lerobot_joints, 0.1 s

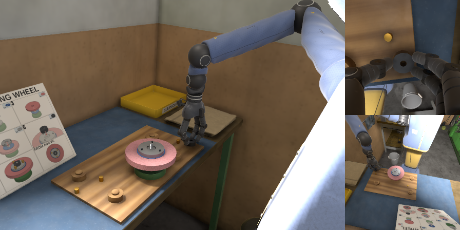R joints 123 53 -133 121 -69 8 -114, 636 -371 44, -1 -2 -100, -7 -100 2, 34, tips 0 -29 176, 15 27 178, -15 27 177. Torso joints 642. Base. Camera 55 511 632, 56 -71 -42, -76 -64 7
{"j1.pos": 123.4, "j2.pos": 53.2, "j3.pos": -132.9, "j4.pos": 120.9, "j5.pos": -69.0, "j6.pos": 8.5, "j7.pos": -114.0, "grip.pos": 22, "thumb_x.pos": 0.0, "thumb_y.pos": -28.9, "thumb_z.pos": 175.8, "index_x.pos": 15.2, "index_y.pos": 27.1, "index_z.pos": 177.5, "middle_x.pos": -15.2, "middle_y.pos": 27.3, "middle_z.pos": 177.4, "t1.pos": 642.2, "forward.pos": 0.0, "left.pos": 0.0, "turn_left.pos": 0.0}

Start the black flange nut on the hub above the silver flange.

{"j1.pos": 124.7, "j2.pos": 52.1, "j3.pos": -131.7, "j4.pos": 121.5, "j5.pos": -69.9, "j6.pos": 10.2, "j7.pos": -116.9, "grip.pos": 12, "thumb_x.pos": 0.0, "thumb_y.pos": -19.7, "thumb_z.pos": 173.4, "index_x.pos": 15.2, "index_y.pos": 19.7, "index_z.pos": 175.7, "middle_x.pos": -15.2, "middle_y.pos": 19.1, "middle_z.pos": 175.3, "t1.pos": 642.3, "forward.pos": 0.0, "left.pos": 0.0, "turn_left.pos": 0.0}
